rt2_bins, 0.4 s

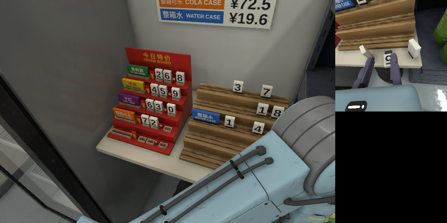R 417 -211 56, 93 16 -34, 17 -99 -1, 39. Base. Camera 78 -176 678, 63 36 -69, 41 -91 -11

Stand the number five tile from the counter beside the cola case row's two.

0 127 125 115 128 127 126 117 128 128 128
